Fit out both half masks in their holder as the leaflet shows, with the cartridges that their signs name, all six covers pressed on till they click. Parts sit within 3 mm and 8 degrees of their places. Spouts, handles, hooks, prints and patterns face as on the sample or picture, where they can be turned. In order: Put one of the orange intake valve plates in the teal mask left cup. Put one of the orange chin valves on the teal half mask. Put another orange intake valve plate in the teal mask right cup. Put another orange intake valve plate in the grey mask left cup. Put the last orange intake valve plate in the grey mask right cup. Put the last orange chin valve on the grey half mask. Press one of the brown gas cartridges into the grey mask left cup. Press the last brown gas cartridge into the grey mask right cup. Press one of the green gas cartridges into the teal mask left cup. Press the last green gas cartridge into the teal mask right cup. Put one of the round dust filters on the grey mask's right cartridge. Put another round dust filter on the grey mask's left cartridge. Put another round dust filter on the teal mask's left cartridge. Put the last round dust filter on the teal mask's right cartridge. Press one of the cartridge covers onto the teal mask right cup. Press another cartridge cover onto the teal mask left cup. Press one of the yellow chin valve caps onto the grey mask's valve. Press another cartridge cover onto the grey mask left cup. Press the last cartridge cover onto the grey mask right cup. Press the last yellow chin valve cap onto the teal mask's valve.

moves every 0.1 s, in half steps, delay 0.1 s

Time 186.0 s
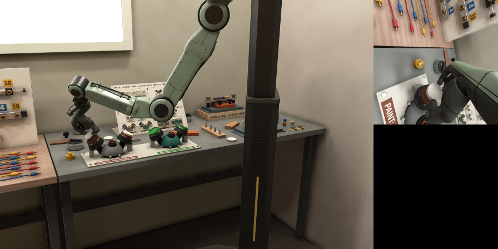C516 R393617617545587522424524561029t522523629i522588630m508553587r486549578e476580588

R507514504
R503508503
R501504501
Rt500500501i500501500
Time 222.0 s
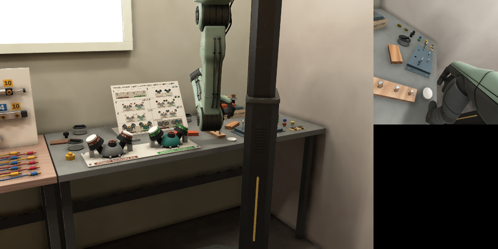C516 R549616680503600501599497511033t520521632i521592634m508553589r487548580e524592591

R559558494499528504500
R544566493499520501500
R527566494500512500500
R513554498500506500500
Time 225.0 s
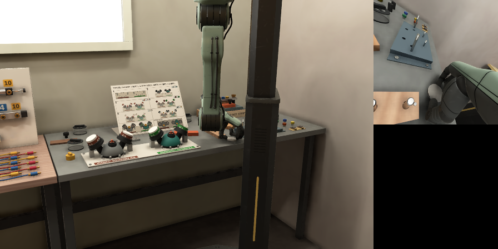C516 R561644679500600500600500490024t522526629i523585630m508552583r487549574e525592591

R500502500t500502500i500497500r500501497
Ri500498500m500501498r500501498
R500504500m500501501r500501500
Rt500500499i500499500m500500502r500500502
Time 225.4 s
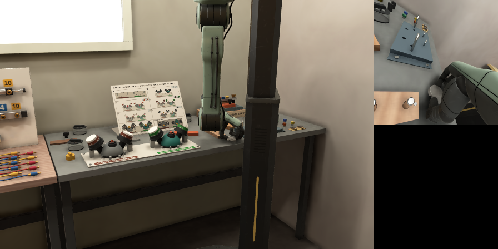C516 R561644679501600500600499490021t522527629i523583630m508553579r487550570e525592591

R500504500m500500503r500500503
Rt500499500m500499503r500499503
Rm500500504r500499503
R500498500r500499503
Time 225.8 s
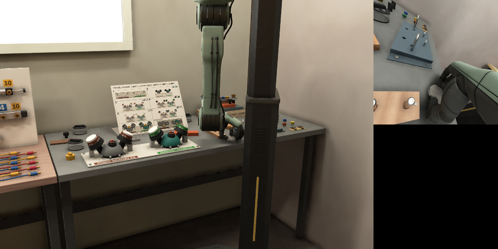C516 R561645679501600500600499490022t522527628i523583630m508553582r487550573e525592591

R500494500m500500503
R500488500i500500499r500500502
R500480500i500500499
R500474500m500500501
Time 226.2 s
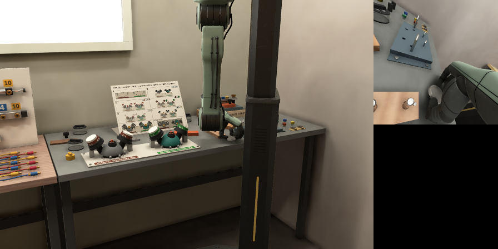C516 R561644679500600500600500490022t522526628i523583631m508552586r487549576e525592591

R500472500r500500501
R500472500i500499500
R500480500m500500501
R500488500
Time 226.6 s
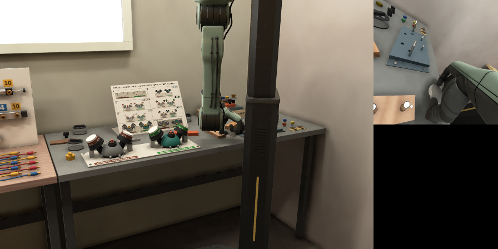C516 R561637679500600500600500490023t522526629i523584630m508552587r487549577e525592592

hold
hold
hold
R493490499
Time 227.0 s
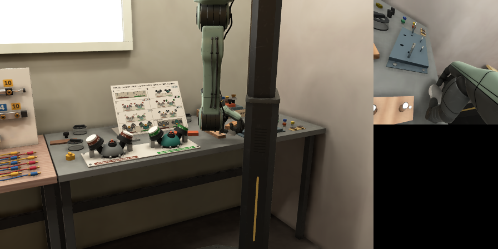C516 R561636679500600500600500490023t522526629i523584630m508552588r487549578e525592592

R481480497499496501500
R467474495499488504500r500500501
R456476493497480506500
R453480493498472509500
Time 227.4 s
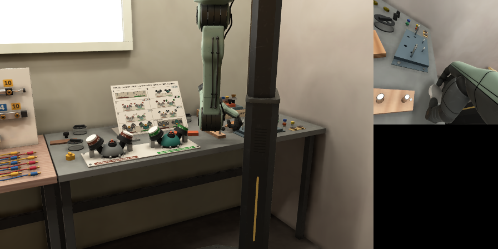C516 R556631678499600499600501497023t522526629i523584630m508552588r487549578e525592591

R457484494498466511500
R464486495498466511500
R467488495498466511500
R467490495498464511500
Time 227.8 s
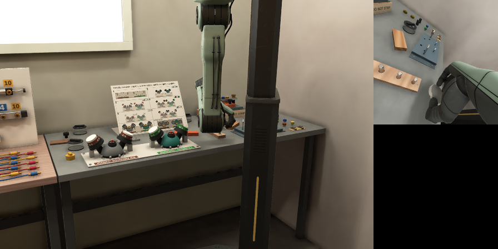C516 R547628676493600497598508518023t522526629i523584630m508552588r487549579e525592586

R467488495499464513500
R467488495501466514500
R467488495501466514500
R467490495501466514500
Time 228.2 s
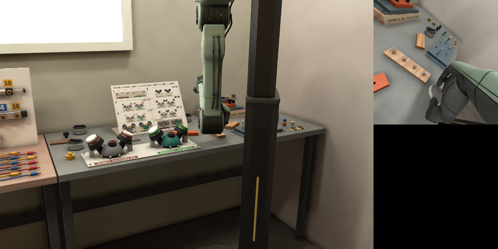C516 R538625675484598492586518547023t522526629i523584630m508552588r487549579e525592580

R469490496501466514500
R469488496504466514500
R467490495505466515500
R467490495505466515500
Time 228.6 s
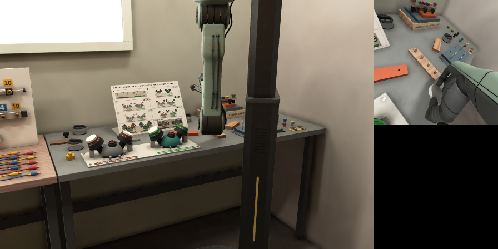C516 R531623674477597489568525569023t522526629i523584630m508552588r487549579e525592577

R469488496505466515500
R469488496505468515500
R467490495504468517500
R467490495507468517500
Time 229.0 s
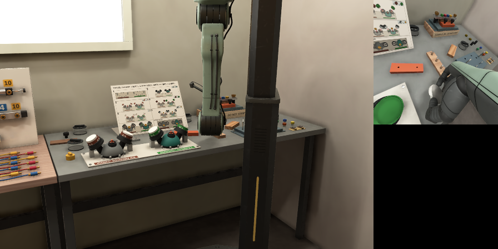C516 R523620673469594485545528585023t522526629i523584630m508552588r487549579e524591574

R467490495508468518500
R467490495508468518500
R467490495509468516500
R464488495509468516500
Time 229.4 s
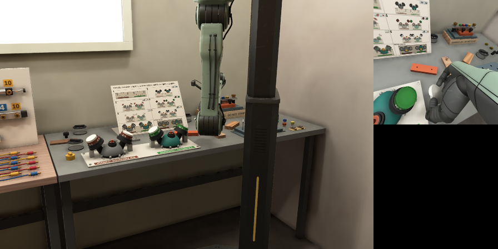C516 R515618671462591482519527594023t522526629i523584630m508552588r487549579e523591573

R457488494508470518500
R449490492508474515500
R444494490506480511500
R456502490503490508500
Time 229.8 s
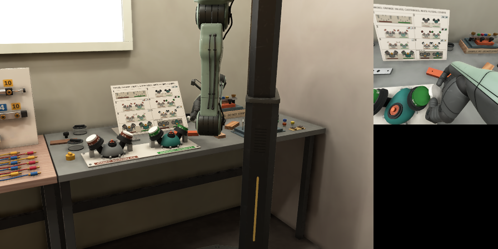C516 R505615670456587479495521598023t522526629i523584630m508552588r487549579e522591573

R470508492502498504500
R486508495
hold
hold
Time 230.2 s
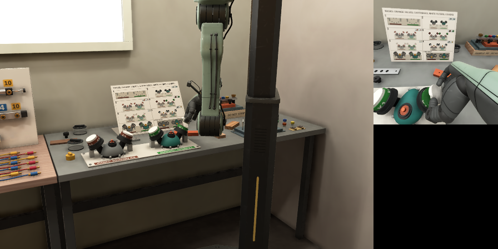C516 R499616668455587478492520598023t522526629i523584630m508552588r487549579e523591570

hold
R496506499
R493514496
R493518496
R493518496
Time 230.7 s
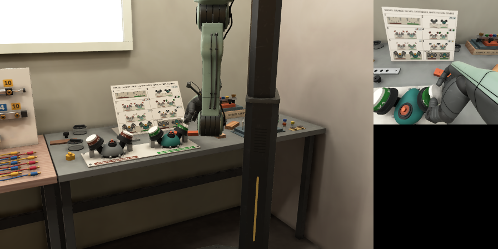C516 R498618668455586478492520598023t522526629i523584630m508552588r487549579e523591569

R493514496
R494510497
Ri500499500
Ri500501500
